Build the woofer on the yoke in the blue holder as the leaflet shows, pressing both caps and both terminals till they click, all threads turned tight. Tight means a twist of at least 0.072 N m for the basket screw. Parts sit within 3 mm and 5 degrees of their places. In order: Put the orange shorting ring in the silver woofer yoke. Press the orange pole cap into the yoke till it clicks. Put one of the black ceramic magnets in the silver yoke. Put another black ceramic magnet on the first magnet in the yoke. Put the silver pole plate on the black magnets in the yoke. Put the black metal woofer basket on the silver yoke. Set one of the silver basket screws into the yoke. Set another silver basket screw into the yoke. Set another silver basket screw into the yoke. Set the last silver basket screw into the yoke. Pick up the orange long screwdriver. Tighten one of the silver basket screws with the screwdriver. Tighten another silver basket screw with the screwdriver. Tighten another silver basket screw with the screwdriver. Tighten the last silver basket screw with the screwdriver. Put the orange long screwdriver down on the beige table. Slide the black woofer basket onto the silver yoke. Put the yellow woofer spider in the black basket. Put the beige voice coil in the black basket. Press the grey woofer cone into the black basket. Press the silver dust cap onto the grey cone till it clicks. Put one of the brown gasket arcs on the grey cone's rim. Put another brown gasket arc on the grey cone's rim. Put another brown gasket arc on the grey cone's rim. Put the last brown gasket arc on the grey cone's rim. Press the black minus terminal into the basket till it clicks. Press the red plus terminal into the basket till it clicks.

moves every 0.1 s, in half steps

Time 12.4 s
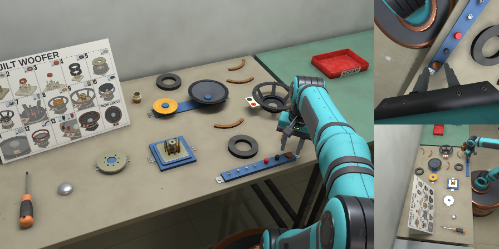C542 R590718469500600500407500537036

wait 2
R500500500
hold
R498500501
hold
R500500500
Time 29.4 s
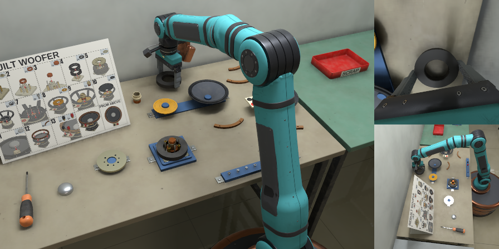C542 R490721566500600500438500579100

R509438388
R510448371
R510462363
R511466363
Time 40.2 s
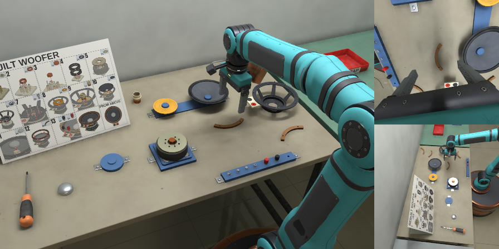C542 R547700507499600499451500587099

R621496587501510498500
R622496585502510496500
R622500587502510496500
R621504584502510496500
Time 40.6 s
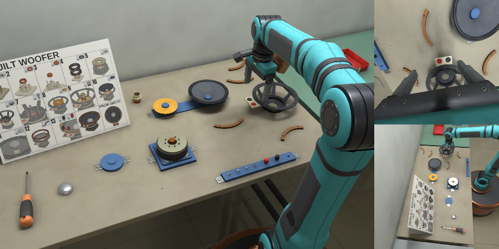C542 R569699523499600499456500590099

R614520580501508498500
R601536572501508498500
R570548549
R537546525
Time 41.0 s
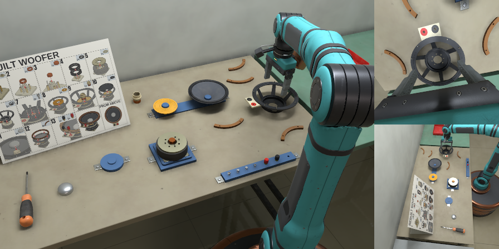C542 R586703536499600499460500592099

R513530506
hold
hold
R498500499
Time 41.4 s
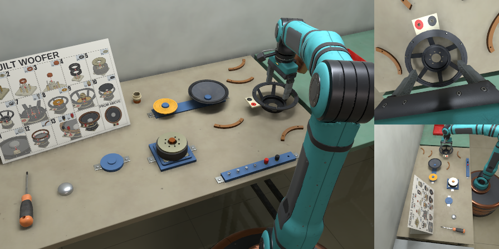C542 R589709538500600500461500592099

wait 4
R499498497
hold
hold
R497514497
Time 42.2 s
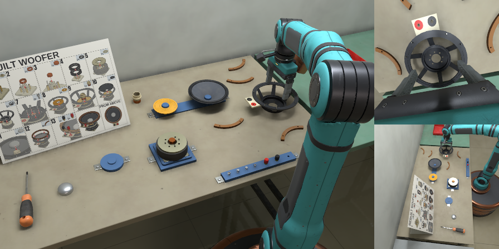C542 R589709538500600500461500592099

R498534495
R498554495
R500566496
R499562497
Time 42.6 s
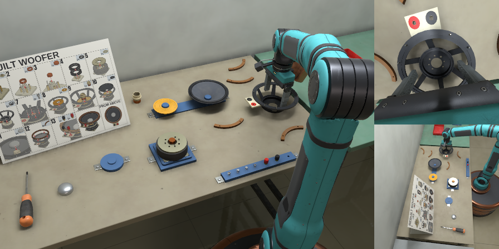C542 R589720537500600500461500592099

R499552497
R499530497
R501512498501500498460
R501500498501500498460
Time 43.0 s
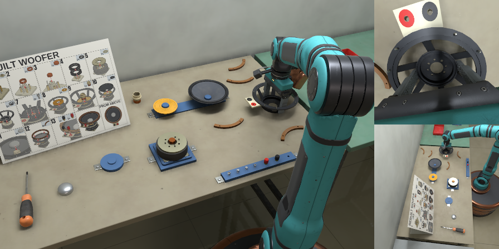C542 R589725537500600500461500592095

R501496498502500501460
R499496497502500501490
R499494497500500500490
R496480498500500500490
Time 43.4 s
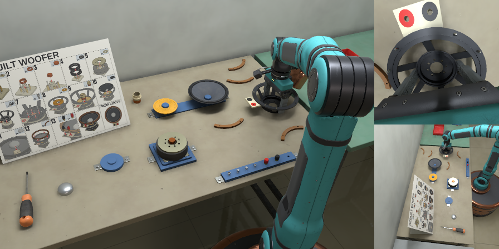C542 R589725537500600500461500592095

R492462494500496500500
R463444474500484500500
R435438450500468500500
R407444430500454500500
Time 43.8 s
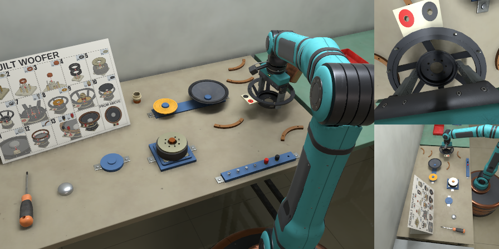C542 R581716532501600500449500586095

R393456421500448500500
R387466417499446502500
R386472416499444502500
R385474415499444501500
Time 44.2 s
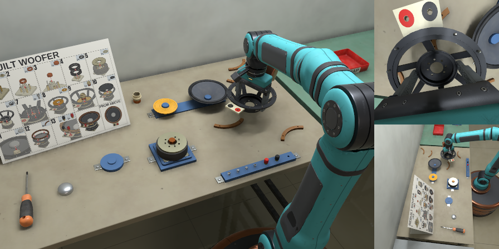C542 R563711519501600501426500567095

R384474416500444503500
R385474416498444504500
R387476415498444504500
R385476416499444503500
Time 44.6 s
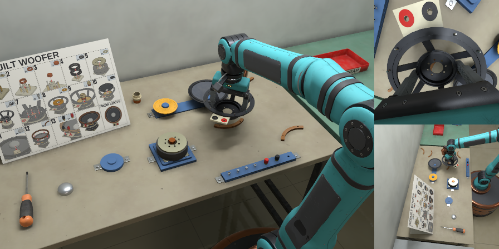C542 R539706502501600501405500532095

R383476414499444503500
R384474415499444502500
R386474414498444502500
R385478415498444502500
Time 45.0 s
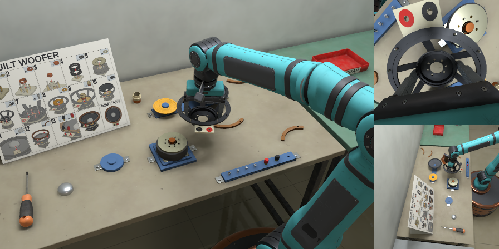C542 R518702486500600501400500496095

R385486415498444502500
R390504421498448502500
R403522428498454502500
R434538452498468501500
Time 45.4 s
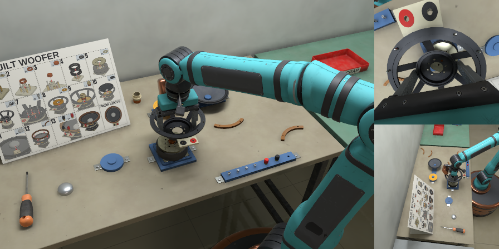C542 R498704472500600501406501465095

R467540474
R490528492
hold
hold
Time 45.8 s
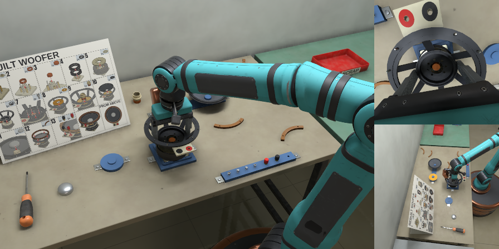C542 R496709471500600500408500461095

hold
hold
hold
R503496499
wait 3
R503498499
R503502499500498500500
R503506497
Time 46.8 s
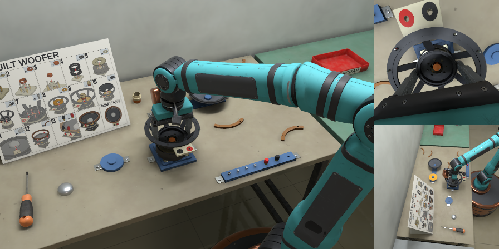C542 R496709471500600500408500461095

R502508496
R502510496
R501510498
hold
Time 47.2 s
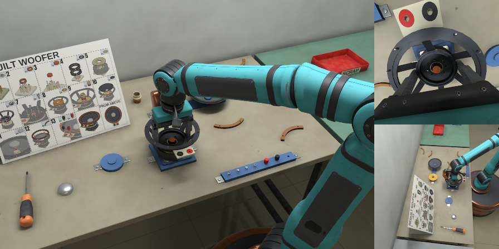C542 R496711470500600500408500461095

hold
R503500499500500500510
R503500499500500500506
R501498498
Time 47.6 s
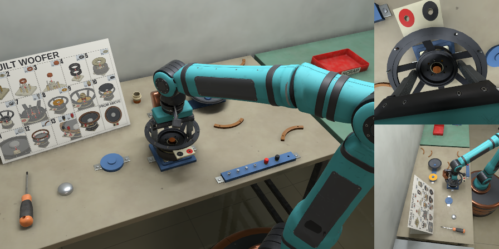C542 R496712470500600500408500461101

R501484498
R501464498
R503444499
R503432497
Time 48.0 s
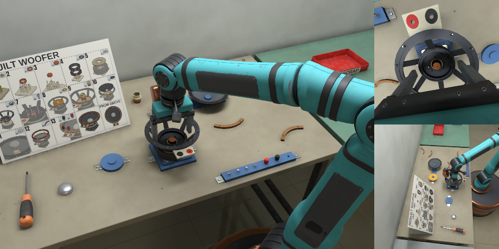C542 R496706470500600500408500461101

R517428492500506500500
R534432482500512500500
R572450463500524500500
R605470444500534500475
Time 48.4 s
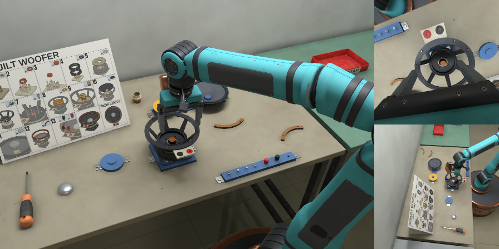C542 R505694466500600500405500470101

R629490432500542500500
R634506429500546500460
R628530432500544498460
R619554438500540498463
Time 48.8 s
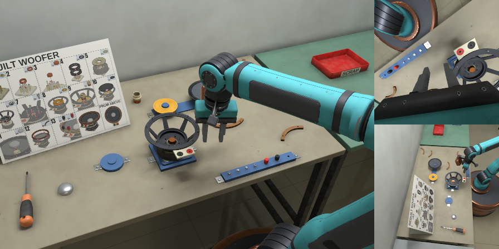C542 R529697454499600500400499498025

R593586451500532498500
R566606463500524498500
R535600480
R515576490
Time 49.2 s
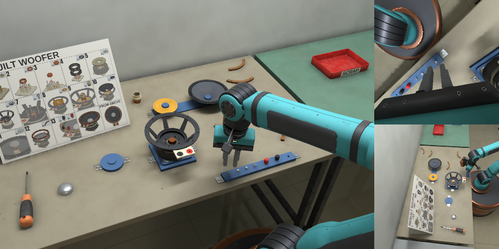C542 R540714448500600500401500512018

R504542498
R500516500500500500500
hold
hold
hold
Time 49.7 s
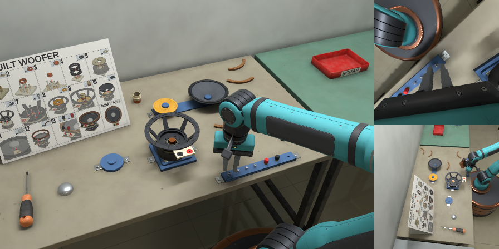C542 R540718448500600500401500512018

hold
hold
R498500500
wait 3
R500508498
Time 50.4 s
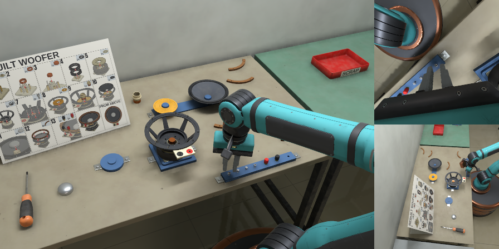C542 R540718448500600500401500512018

R500516498
R500520496
R502520496
hold
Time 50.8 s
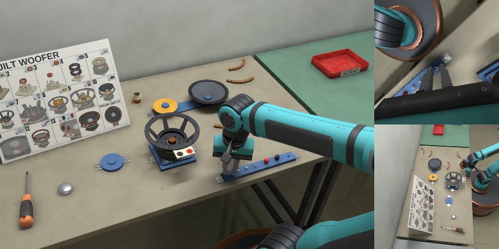C542 R540722447500600500401500512018

R500506500500502500482
hold
R500500500500500500500
hold
R500496500
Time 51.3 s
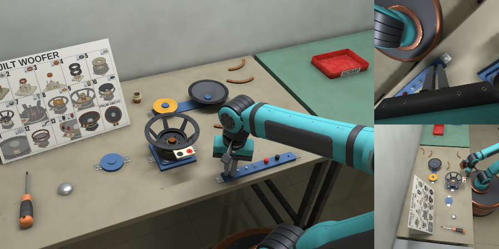C542 R540722447500600500401500512008

R500484500
R498464500
R496432500
R488404503500502500500
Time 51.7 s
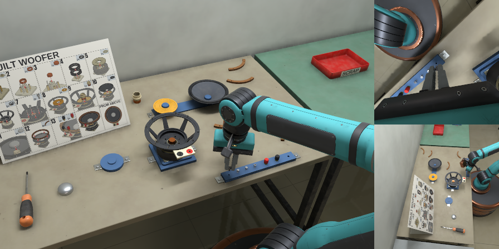C542 R540716447500600500401500512008

R469386510500506500500
R446386521500508500500
R419404531498512498500
R397428540498516500500
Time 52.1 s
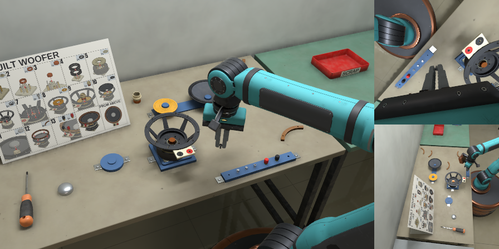C542 R529694452500600500402500518008

R380456547498520500500
R373480548500520500500
R372506549500520500500
R378528545501520502500
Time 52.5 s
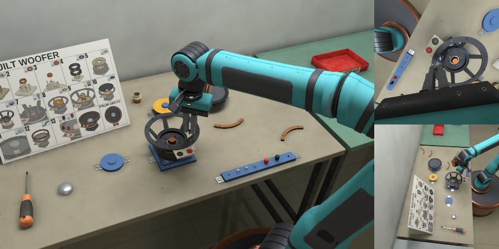C542 R509691459501600500404501529008

R401560538501516502500
R429584526501512502500
R462580514
R486560503
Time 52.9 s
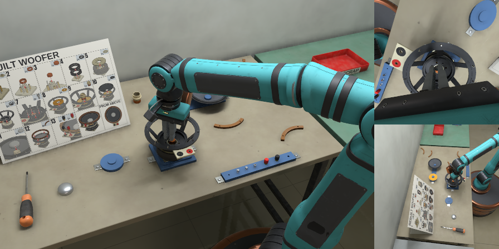C542 R494705465500600500407500537008

R499532498
hold
hold
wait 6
R502500499
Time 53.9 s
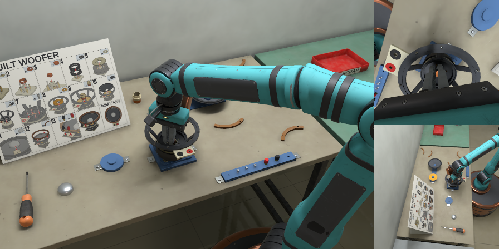C542 R494708465500600500407500537008

R504504499
R504508499
R501512497
R501512497
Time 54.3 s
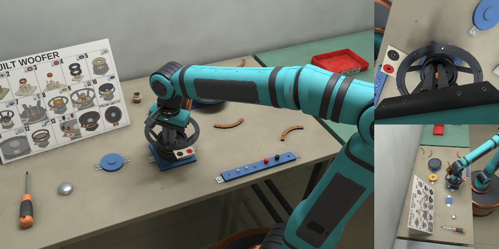C542 R494710465500600500407500537008

R501510497
hold
R502500499
hold
hold
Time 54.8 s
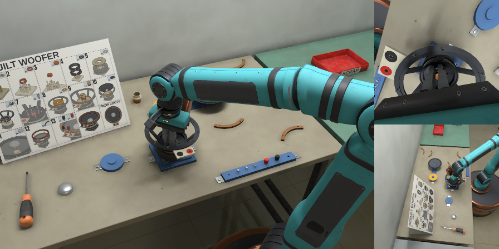C542 R494711465500600500407500537008

R502498499500502500510
R502498499500502500506
hold
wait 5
R501480497
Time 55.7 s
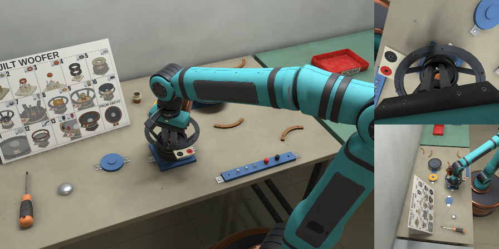C542 R494711465500600500407500538014

R501462497
R501442497
R509430496
R540426488
